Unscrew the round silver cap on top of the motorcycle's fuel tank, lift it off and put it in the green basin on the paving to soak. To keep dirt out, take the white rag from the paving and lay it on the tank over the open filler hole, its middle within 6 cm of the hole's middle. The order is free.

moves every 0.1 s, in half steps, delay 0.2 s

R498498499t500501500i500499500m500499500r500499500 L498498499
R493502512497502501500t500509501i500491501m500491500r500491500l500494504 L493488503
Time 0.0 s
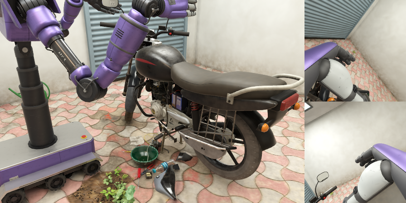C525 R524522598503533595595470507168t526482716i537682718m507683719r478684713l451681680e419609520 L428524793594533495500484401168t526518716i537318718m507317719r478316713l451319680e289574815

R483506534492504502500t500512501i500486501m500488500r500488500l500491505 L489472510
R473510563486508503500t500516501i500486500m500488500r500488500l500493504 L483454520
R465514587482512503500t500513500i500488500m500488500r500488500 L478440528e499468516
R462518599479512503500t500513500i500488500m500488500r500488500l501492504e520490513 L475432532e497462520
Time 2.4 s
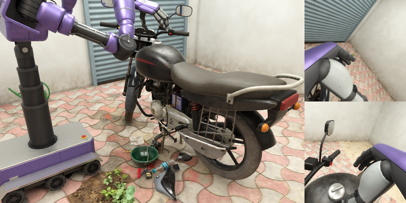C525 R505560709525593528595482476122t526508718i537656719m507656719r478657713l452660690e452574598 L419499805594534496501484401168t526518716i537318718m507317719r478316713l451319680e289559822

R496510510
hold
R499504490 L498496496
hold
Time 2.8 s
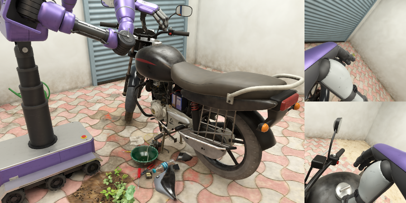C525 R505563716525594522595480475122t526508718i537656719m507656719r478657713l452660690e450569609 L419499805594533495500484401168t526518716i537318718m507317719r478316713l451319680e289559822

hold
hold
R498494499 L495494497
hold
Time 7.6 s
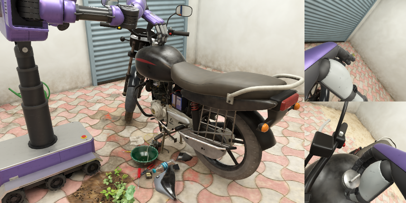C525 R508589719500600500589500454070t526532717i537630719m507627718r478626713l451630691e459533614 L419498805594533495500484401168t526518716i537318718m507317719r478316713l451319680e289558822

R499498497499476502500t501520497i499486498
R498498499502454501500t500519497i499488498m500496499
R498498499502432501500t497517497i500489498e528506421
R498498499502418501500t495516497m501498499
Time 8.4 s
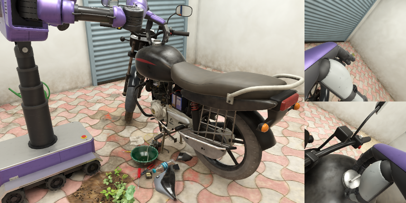C525 R508589719501600498597499525070t527532718i537630720m507627719r478622713l451626691e467533592 L419498805594533495500484401168t526518716i537318718m507317719r478316713l451319680e289559822

R496498495505426503500t499516498
R497498493505432503500e502510459
R497498493505438503500t499515498
R497498493505444503500
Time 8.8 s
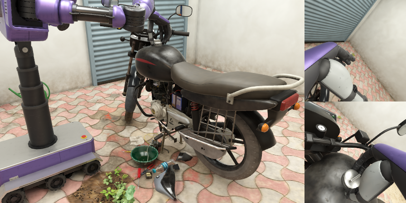C525 R508589719501600497567501575069t526533717i537630720m507628719r478622713l451626691e469531574 L419498805594533495500484401168t526518716i537318718m507317719r478316713l451319680e289559822

R499498494505446503500t500513498
R496498495502450504500i500488498
R496500495501458503500
R498496496502476501500
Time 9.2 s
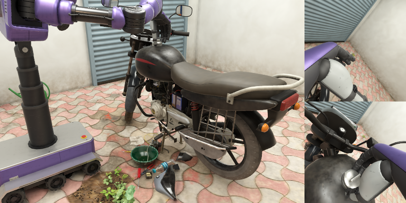C525 R508589719501600499528500596070t526533718i537631720m507628719r478622713l451626691e469533570 L419498805594533495500484401168t526518716i537318718m507317719r478316713l451319680e289559822

R496492495i499487498
R496488495
R496484495
hold
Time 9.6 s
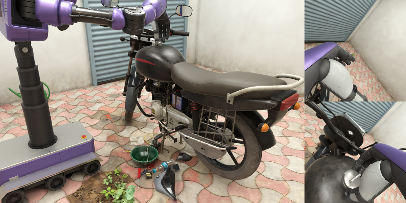C525 R508588719500600500512500599070t525533718i537630720m507628719r478622713l451626691e469535571 L419498805594533495500484401168t526518716i537318718m507317719r478316713l451319680e289558822

Rt502515498
hold
R497496501
hold
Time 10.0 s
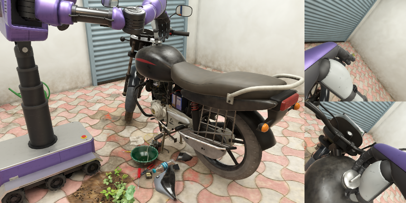C525 R508587719500600500513500599070t525532718i537629720m507627719r478622713l451626691e469534571 L419498805594533495500484401168t526518716i537318718m507317719r478316713l451319680e289558822

hold
hold
R498494499
hold
hold
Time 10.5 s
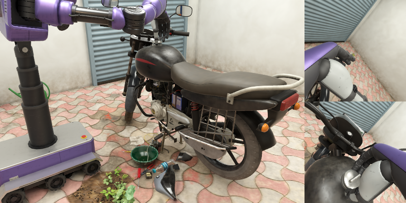C525 R508587719500600500513500599070t526532718i537629720m507627719r478622713l451626691e469534571 L419498805594533495500484401168t526518716i537318718m507317719r478316713l451319680e289558822

hold
R498488496
R496476495
R495458492e501482522
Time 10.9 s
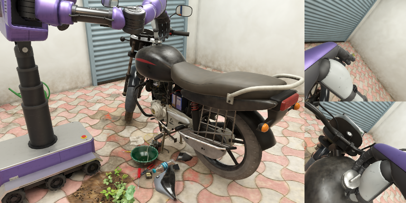C525 R508586719500600500513500599070t526532718i537629720m507627719r478622713l451626691e469534571 L419498805594533495500484401168t526518716i537318718m507317719r478316713l451319680e289558822

R491446485
R482442453505502492500
R473452419510502485500
R466470396511502483500t502515498
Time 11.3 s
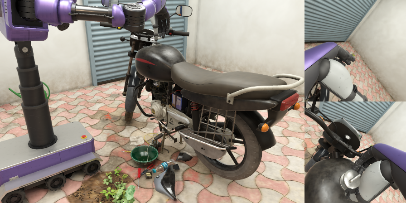C525 R507578716501600501513499599070t526532718i537630720m507627719r478622713l451626691e470530570 L419498805594533495500484401168t526519716i537318718m507317719r478316713l451319680e289558822

R464488391508502486500e486514386
R465502393506502490500e480512389
R466510392505500492500e472514393
R467508390505500492500e465512393
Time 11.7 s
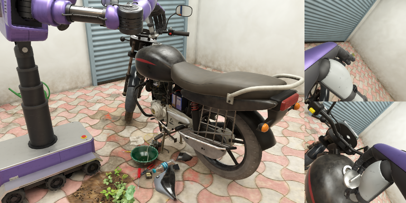C525 R501572696517598510515487598070t527532718i537629720m507627719r478622713l451626691e468530542 L419498805594533495500484401168t526519716i537318718m507317719r478316713l451319680e289559822

R465508389506502490500e458506396
R466514392505502489500e453502398
R468518396505502489500
R468532400506502487500
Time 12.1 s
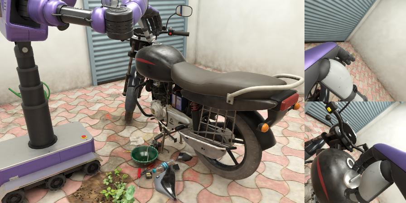C525 R494573673529594518515477596070t527532718i537629720m507627719r478622713l451626691e458531511 L419498805594533495500484401168t526519716i537318718m507317719r478316713l451319680e289559822

R465550405507504485500
R463572420507510493500
R467586439507518504500
R473600460504520509500
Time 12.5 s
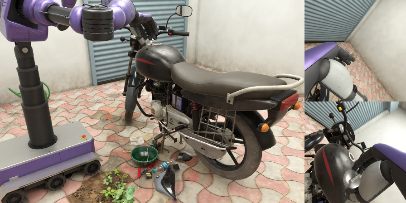C525 R488579655540588524514468594070t527532718i537629720m507627719r478622713l451626691e441529484 L419498805594533495500484401168t526519716i537318718m507317719r478316713l451319680e289559822

R475606475503520511500
R476610485504518509500
R476610492505518508500
R476610492503518507500i499489498m500496499e519566533
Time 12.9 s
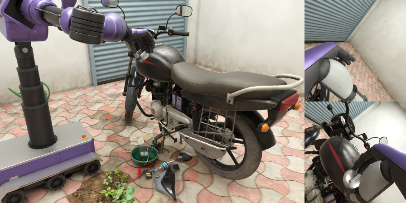C525 R481601646541588526530461587070t527532718i537629720m507627719r478622713l451626691e432531475 L419498805594533495500484401168t526519716i537318718m507317719r478316713l451319680e289559822

R476610492503518507500e518568535
R478608493505518508500
R477610495505518508500
R479608496506520506500
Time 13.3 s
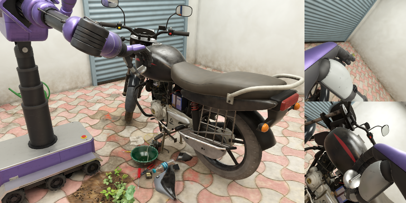C525 R477624645540588525543457579070t527532718i537629719m507627719r478622713l451626691e433541478 L419498805594533495500484401168t526519716i537318718m507317719r478316713l451319680e289558822

R479608499504524505500 L497498498
R480604502502530504500e501612562
R481600507501534506500e498618574
R485596509501536506500e491622579
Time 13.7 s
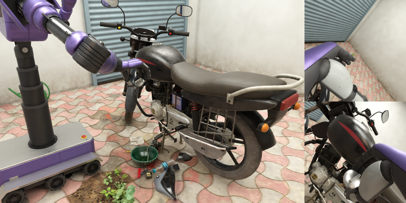C525 R473647644541588524558455568070t527532718i537629719m507627719r478622713l451626691e432559483 L419498805594534495500484401168t526519716i537318718m507317719r478316713l451319680e289559822

R485598509500536504500e481622583
R484598511501536503500e474618587
R485594512503536502500e467612590
R485594512502536504500e462608592
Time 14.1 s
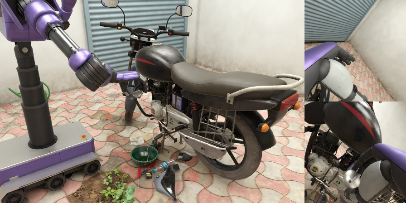C525 R470669646543589516576455548070t527532718i537629719m507627719r478622713l451626691e428583497 L419498805594534495501484401168t526519716i537318718m507317719r478316713l451319680e289559822

R485594512502536504500e458600594
R485594512501536503500e454592596
R488592511501536503500e450586599
R488592511502536504500e449578600
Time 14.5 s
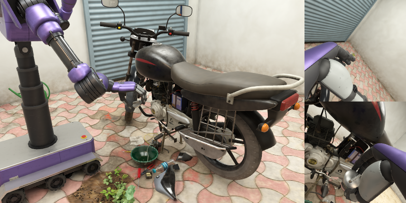C525 R468689648543590507587456524070t527532718i537629719m507627719r478622713l451626691e419605513 L419498805594534495501484401168t526519716i537318718m507317719r478316713l451319680e289559822

R488590511502536504500e449568600
R489576510503530502500e457554588
R490556508502522501500e467538571
R493530503499512502500
